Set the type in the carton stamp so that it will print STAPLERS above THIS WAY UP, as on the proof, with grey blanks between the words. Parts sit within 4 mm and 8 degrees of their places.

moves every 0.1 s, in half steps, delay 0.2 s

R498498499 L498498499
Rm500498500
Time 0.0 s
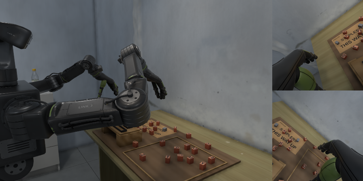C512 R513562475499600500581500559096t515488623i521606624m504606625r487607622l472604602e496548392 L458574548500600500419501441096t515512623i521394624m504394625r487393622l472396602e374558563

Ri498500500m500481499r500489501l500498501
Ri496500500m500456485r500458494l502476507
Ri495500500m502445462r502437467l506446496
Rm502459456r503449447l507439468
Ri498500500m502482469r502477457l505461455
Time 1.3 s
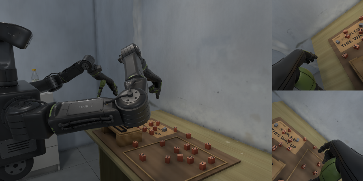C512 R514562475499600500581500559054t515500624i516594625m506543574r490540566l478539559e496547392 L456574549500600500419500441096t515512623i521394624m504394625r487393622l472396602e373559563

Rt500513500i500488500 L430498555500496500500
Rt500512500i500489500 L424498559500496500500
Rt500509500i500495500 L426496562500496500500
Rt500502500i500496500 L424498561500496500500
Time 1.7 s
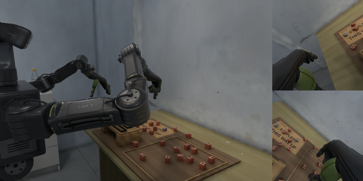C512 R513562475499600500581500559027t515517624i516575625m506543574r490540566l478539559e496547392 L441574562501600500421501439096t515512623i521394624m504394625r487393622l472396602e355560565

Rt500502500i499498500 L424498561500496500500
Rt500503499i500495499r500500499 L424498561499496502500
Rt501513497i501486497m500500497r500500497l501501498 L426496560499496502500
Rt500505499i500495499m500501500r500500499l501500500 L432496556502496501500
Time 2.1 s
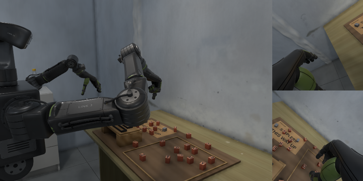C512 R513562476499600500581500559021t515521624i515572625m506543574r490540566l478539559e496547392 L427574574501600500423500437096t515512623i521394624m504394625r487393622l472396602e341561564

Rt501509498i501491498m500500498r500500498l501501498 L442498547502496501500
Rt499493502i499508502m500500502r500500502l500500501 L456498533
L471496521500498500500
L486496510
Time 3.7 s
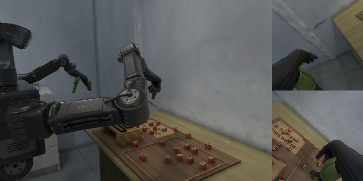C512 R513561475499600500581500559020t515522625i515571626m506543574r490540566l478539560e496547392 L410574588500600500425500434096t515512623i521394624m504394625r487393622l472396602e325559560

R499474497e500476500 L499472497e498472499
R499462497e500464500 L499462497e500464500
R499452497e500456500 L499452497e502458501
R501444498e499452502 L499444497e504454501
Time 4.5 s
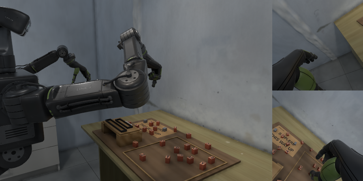C512 R513546475499600500581500559020t515522625i515571626m506543574r490540566l478539560e496534392 L410559588500600500425500434096t515512623i521394624m504394625r487393622l472396602e325546560

R499460497e500460500 L500458496e500460500
R499458497e500460500 L500456496e500460500
R499460497e500462500 L499458497e500460500
R499460497e500464500 L499460497e500462500
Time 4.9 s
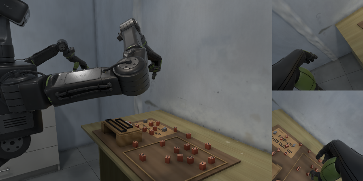C512 R513538475499600500581500559020t515522625i515571626m506543574r490540566l478539560e496525392 L410550588500600500425500434096t515512623i521394624m504394625r487393622l472396602e325537560

R499462497e500464500 L499460497e500464500
R499462497e500464500 L499462497e500464500
R499464497e500466500 L499464497e500464500
R500464496e500468500 L499466497e500468500
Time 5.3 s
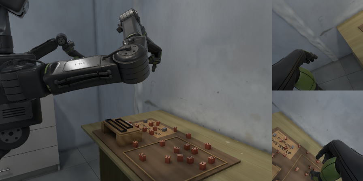C512 R513528475499600500581500559020t515522625i515571626m506543574r490540566l478539560e496515392 L410541588500600500425500434096t515512623i521394624m504394625r487393622l472396602e325527560

R500466496e500468500 L500464496e502470501
R500466496e500468500 L500464496e502468501
R499474497e501472498 L501472496e498468499
R501484498e501480498 L499484497e494474498
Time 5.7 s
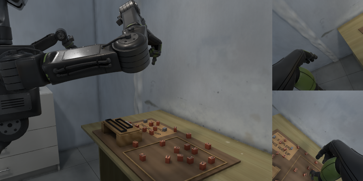C512 R513522475499600500581500559020t515522625i515571626m506543574r490540566l478539560e496510392 L410534588500600500425500434096t515512623i521394624m504394625r487393622l472396602e325522560

L499494497
R500500496
hold
hold
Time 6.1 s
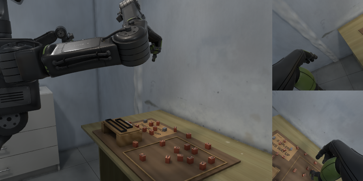C512 R513520475500600500581500559020t515522625i515571626m506543574r490540566l478539560e496505392 L410532588500600500425500434096t515512623i521394624m504394625r487393622l472396602e324516560

hold
B504503497
B514511490
B526521481
B534527476
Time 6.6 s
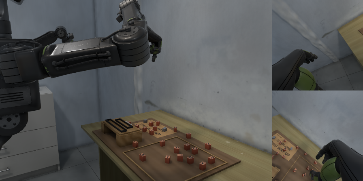C512 R513520475500600501581500558020t515522625i515571626m506543574r490540566l478539560e496505392 L410532588500600500425500434096t515512623i521394624m504394625r487393622l472396602e324517560

B534526477
B526520483
B512510491
hold
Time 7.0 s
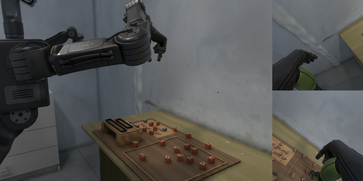C512 R521520483499600500585500553020t515522625i515571626m506543574r490540566l478539560e498505401 L425532603500600500421500439096t515512623i521394624m504394625r487393622l472396602e338517579

hold
hold
hold
hold
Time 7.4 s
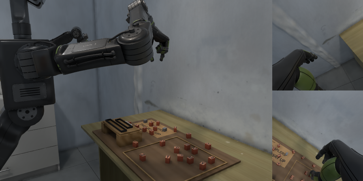C512 R522519482500600501586500552020t515522625i515571626m506543574r490540566l478539560e498505401 L428531604500600501420500441096t515512623i521394624m504394625r487393622l472396602e340516584

hold
hold
hold
hold
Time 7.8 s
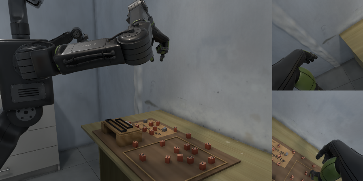C512 R523520485499600500586501552020t515522625i515571626m506543574r490540566l478539560e498505402 L429532605500600500420499440096t515512623i521394624m504394625r487393622l472396602e341517584

R499498497
R499502502
R495506507502500505500
R486512514508500512500
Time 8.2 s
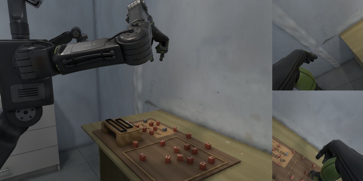C512 R522519484500600501586500552020t515522625i515571626m506543574r490540566l478539560e498505402 L429532605500600500420500440096t515512623i521394624m504394625r487393622l472396602e340516584

R479518522515500518500 L499498497
R470524529518500526500e502514501
R461530537522502534500e502516501
R453530544525506541500e504526508
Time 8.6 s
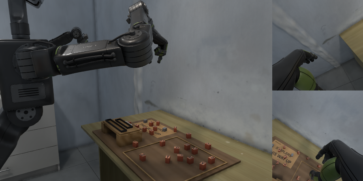C512 R519522488491599506585504552020t515522625i515571626m506543574r490540566l478539560e499508403 L429532605500600500420500441096t515512623i521394624m504394625r487393622l472396602e341517584

R445532550527508553500e504532512
R437528553528510562500e503536510
R433522554530514569500e502538505
R430510555530520580500e500542504
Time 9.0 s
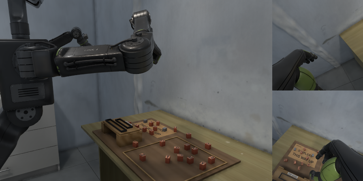C512 R508529499462589524583522551020t515522625i515571626m506543574r490540566l478539560e499513404 L429532605500600500420500441096t515512623i521394624m504394625r487393622l472396602e341516584

R434500552528526592500e499552508
R443490549524530601500e497556507
R458480548519532610500e494556504
R478474543513534618500e492560505
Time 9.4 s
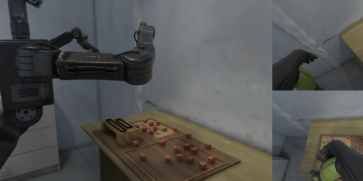C512 R492531512426546549567557548020t515522625i515571626m506543574r490540566l478539560e499522406 L429532605500600500420500441096t515512623i521394624m504394625r487393622l472396602e341517584

R497474535509534625500e489558500
R514476526504532627500e487556495
R530476518502530627500e486550493
R541468509500528624500e488536487
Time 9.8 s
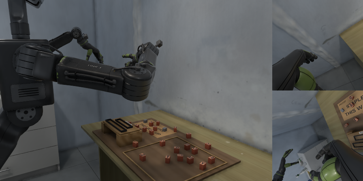C512 R487523523434472570511588546020t515522625i515571626m506543574r490540566l478539560e498534406 L429532605500600500420500441096t515512623i521394624m504394625r487393622l472396602e341517584

R553454501499528621500e494514483
R557446491500528615500e499496480
R557458485498526613500e500488477
R556480482494524613500
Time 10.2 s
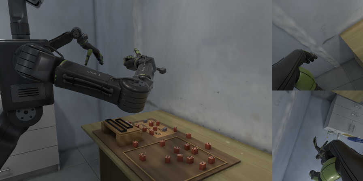C512 R499515527499437577444565552020t515522625i515571626m506543574r490540566l478539560e495541404 L429532605500600500420500441096t515512623i521394624m504394625r487393622l472396602e341517584

R550504480492522612500
R541526477490522612500
R529546473489522609500
R518562468486524606500
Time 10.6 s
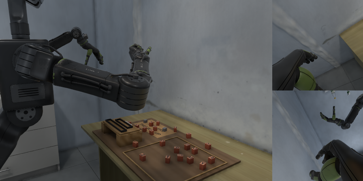C512 R513512523559466573424506564020t515522625i515571626m506543574r490540566l478539560e496538398 L429532605500600500420500441096t515512623i521394624m504394625r487393622l472396602e341517584

R503574463483524603500e499484480
R488578457481524596500e499480480
R477580453480526588500e498484482
R468580449475528583500e499488487
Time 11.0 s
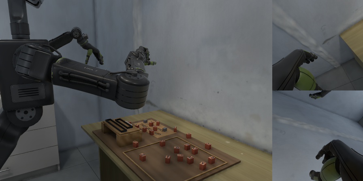C512 R518528516574530561452460578020t515522625i515571626m506543574r490540566l478539560e495535394 L429532605500600500420500441096t515512623i521394624m504394625r487393622l472396602e341517584

R461576445474528574500e498488482
R453568442475526567500e497488484
R452558441474526559500e499488487
R453552442475524550500e498490489
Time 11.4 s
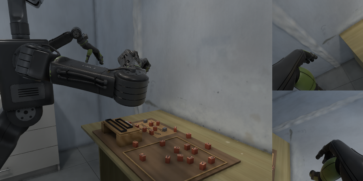C512 R509549503546582536502459591020t515522625i515571626m506543574r490540566l478539560e494532389 L429532605500600500420500441096t515512623i521394624m504394625r487393622l472396602e341516584

R455544445476522542500e498492489
R459534450476520536500
R463526456480516531500
R471520463483512522500
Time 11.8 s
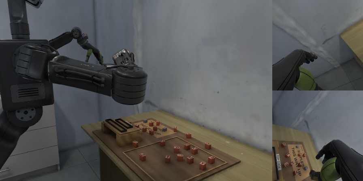C512 R499560492520597516528479594020t515522625i515571626m506543574r490540566l478539560e494531386 L429532605500600500420500440096t515512623i521394624m504394625r487393622l472396602e341517584

R479514471487510517500
R484508479491508512500
R492502488
R498500495497500501500
